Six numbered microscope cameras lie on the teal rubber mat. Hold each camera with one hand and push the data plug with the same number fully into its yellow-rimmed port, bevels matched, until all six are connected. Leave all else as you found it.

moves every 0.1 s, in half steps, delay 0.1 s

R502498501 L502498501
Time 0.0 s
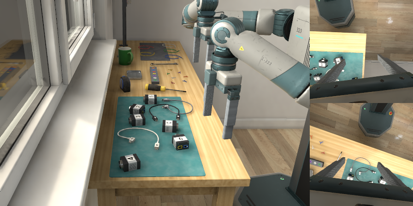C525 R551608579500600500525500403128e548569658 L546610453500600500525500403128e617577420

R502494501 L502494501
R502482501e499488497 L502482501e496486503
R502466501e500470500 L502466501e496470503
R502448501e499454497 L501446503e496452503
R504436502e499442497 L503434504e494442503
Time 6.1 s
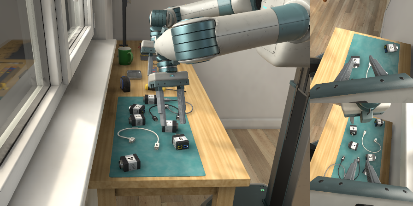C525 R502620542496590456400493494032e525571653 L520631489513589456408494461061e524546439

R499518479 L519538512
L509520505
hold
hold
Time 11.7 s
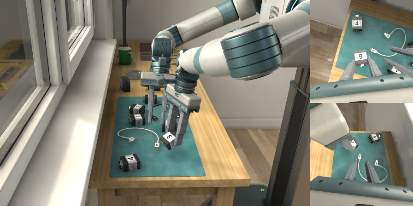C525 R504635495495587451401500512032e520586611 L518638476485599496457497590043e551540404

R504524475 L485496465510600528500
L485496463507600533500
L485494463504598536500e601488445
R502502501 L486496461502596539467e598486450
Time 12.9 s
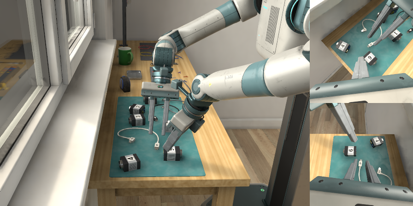C525 R505639488494587451401500512032e521589605 L512638464465589529556495582000e582537385

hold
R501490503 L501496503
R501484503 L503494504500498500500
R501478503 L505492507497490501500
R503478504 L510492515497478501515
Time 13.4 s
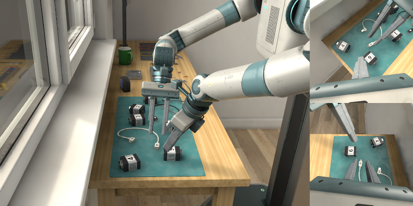C525 R505639488494587451401500512032e521588605 L512637464465589529556495583000e582537385

R503488504 L518494525495456502500e479538509
R503502504 L523494537494436503531e466572518
R501512503 L525494543494422508500
R501518503 L525494543496416512515
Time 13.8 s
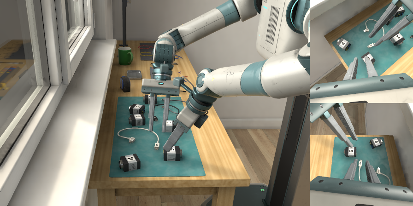C525 R505637488494587451401500512032e520587605 L514637467461590521541497591031e580541386

L520498535499430515500
R502508501 L516508526501450512516
L510514516500472509500
L507516508500486504500
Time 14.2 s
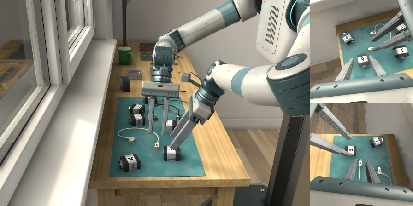C525 R505639488494587451401500512032e521589605 L518637472451587502505500600062e570553392

L503510504
hold
hold
hold
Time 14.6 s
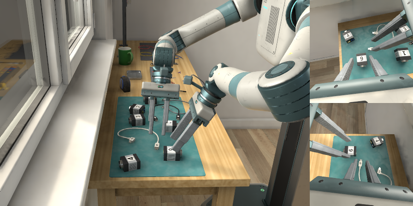C525 R505639488494587451401500512032e521589605 L518639473450586499498500600062e568557394

hold
hold
hold
R502498505 L503498504
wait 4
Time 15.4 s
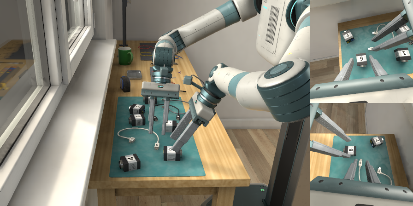C525 R505639488494587451401500512032e521589605 L518639473450586499498500600062e568557394

R504508502 L502510501
R504520502 L502522501
R504536502 L504538502
R504546502 L504546502
R504548502 L504548502
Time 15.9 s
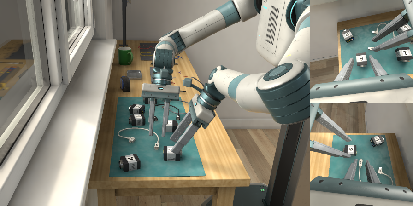C525 R505642488494587451401500512032e522590605 L518642473450586499498500600062e568558395

R504542502 L504544502
R502532501 L504532502
R502522501 L501522503
L501510503500500500500
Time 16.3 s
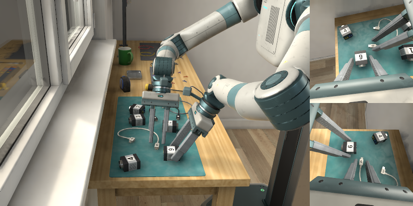C525 R505649488494587451401500512032e524593605 L518649473450587499498500600062e568562396

L501504503
hold
R501500503500498500468 L502500501500500500460
L502500501500500500460
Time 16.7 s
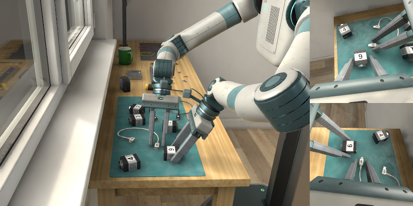C525 R505650488494587450401500512032e524594605 L518650473450586499498500600062e568563396

L502500501500500500460
R501500503 L502500501498500499490
L501500503500500500490
L501500503500500500490
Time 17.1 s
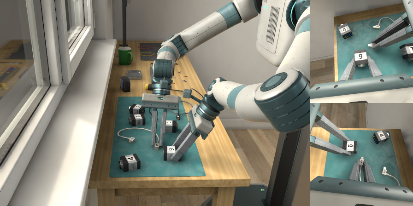C525 R505650488495587450401500511014e524594605 L518650473450586499498500600043e568563396

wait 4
R501490503 L502488501
R501476503 L502474501
R501456503500498500500 L502450501500502500500
R501442503500492500500 L502434501498508499500
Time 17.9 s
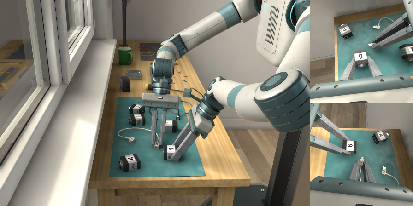C525 R505649488495587451401500511014e524594605 L518649473450587499498500600043e568563396

R498444504504476502500 L503438499499528497500
R495458504506456501500 L503454495498548495500
R491470504508434502500 L505474491500570496500
R491480504507420499500 L506488488501586498500
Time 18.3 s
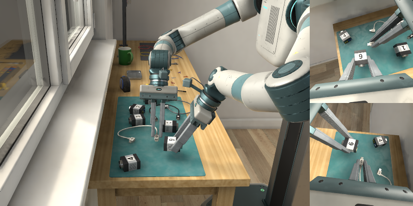C525 R505642489500588452400499498014e521588605 L519641473452588506513501599043e571556392

R490484506504410497500 L504492488502590501500
R489484508499406497500 L501494494504586505500e555444472
R492484507496410495500 L490494506503566506500
R495484506493418496500 L480494517503544506500
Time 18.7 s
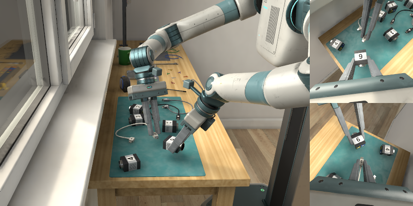C525 R503640489522589459411501454014e517580598 L519640471460588527555500583043e582547386

R502486501493436496500 L475496521
R510490494495456497500 L478496520
R515494490 L487496516
R516496490
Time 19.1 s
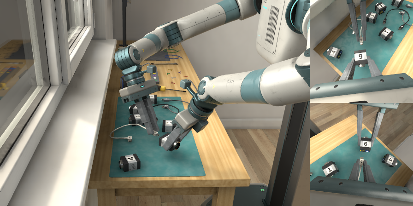C525 R503638489537587466431501428014e516576589 L515640474462586533566500575043e580543386

R513498493499496502500
L501498503
hold
hold
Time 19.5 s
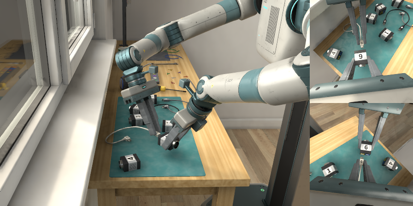C525 R504638487537587467433500426014e516576587 L515640474462586533566500575043e579543387

hold
hold
R507494495498504499500 L504498502500496500500
R513492489498510499500 L504498505502490501500
R516492486498510499500 L504498505502488501500
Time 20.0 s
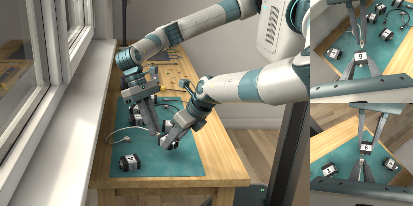C525 R504638487537587467433500426014e516576587 L515640474462586533566500575043e579544387

R518494487498508499500
R515498492 L503498504
R511504497
R507506499 L500496504
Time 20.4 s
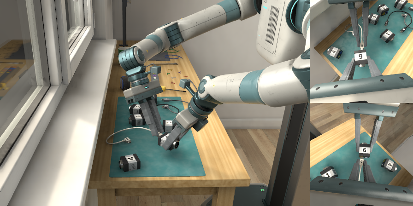C525 R506638485536586464430500429014e517577587 L515640474460586532562500578043e579545387

R508508502
R511502506
R513496509
R513494509500498500500 L498496504501502503500
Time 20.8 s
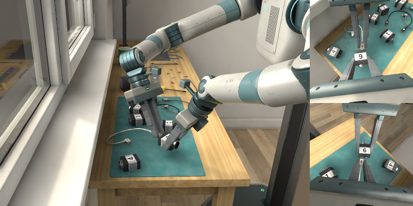C525 R507639485536586464429500429014e517578588 L515640475461586532562500578043e579545387

R512494506500494500500 L496496503501506503500
R509494500501490498500 L493496501499508502500
R505496494499486497500 L490496502499510502500
R506496489 L487498502
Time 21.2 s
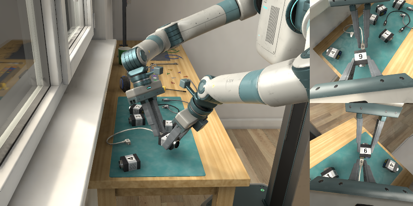C525 R508638486536586465430499429014e517577589 L515640475461586533565499576043e579544387

R508498489497492496500 L488498505501502503500
R510496489 L491498509503500504500
hold
hold
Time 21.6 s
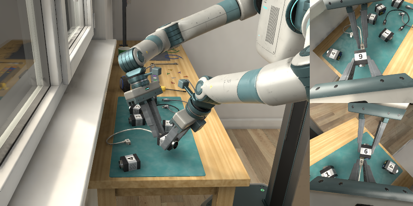C525 R507639485538586467433500425014e517577585 L514640475462586534567500575043e579544387

hold
L494496508
R511496492495500497500
hold
hold
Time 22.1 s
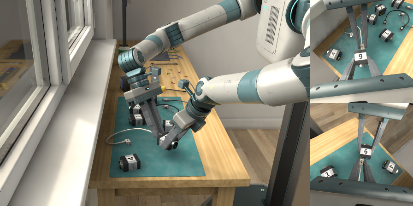C525 R507639485538586467433500425014e517577585 L514640475462586534567500575043e579544387

R516496490496500498500 L492496511
R519496490 L491494513499500502500
R522496489498500499500 L488494514
R521496486 L487494516
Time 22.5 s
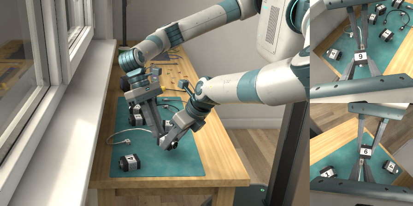C525 R507639485537587466433500426014e517577586 L514640475462586534567500575043e579544387

R519496490497498496500 L488496514503500504500
R517496489495498493500 L488496514504500505500
R520496488491498491500 L489496512507500508500
hold
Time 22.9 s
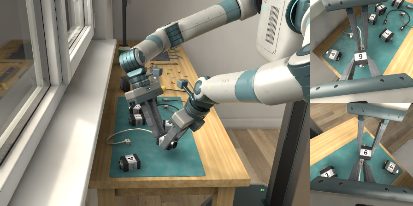C525 R507639485537587467433500426014e517577585 L514641475463586534567500574043e577544387

L489494512507500508500
L489494512505500507500
hold
hold
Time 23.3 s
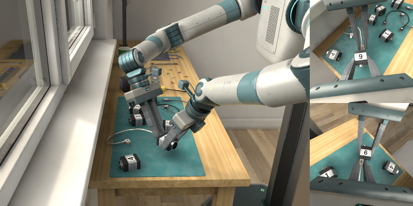C525 R507639485538586466433500426014e517577586 L514641475461585535567500574043e579544387

hold
R513496493497498496500 L494492508501500503500
R508496497498498499500 L500492504498500499500
R502496501500498500500 L504492500
R500498504 L507494499498500499500
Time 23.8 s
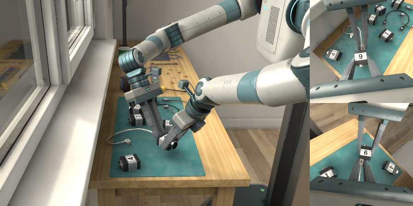C525 R507639485538586466433500426014e517577586 L514640475462586535567500574043e579544387

R497498505
L505496498
R496500507
hold
hold
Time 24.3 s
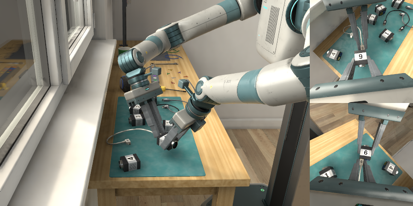C525 R508638484539585465434500425014e517577585 L514640475462586534567500574043e579544387

R500498504503500504514 L504496502
R503498504 L501496503
R504496502
R504494502
R495490509
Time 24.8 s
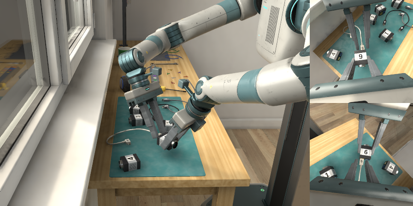C525 R507638485538586466434500425028e517577585 L514640475462586534567500574043e579544387

R484484517
R471472530501504498500
R460462542504510497500 L503498504
R462464550509528491500 L503502508500506500500
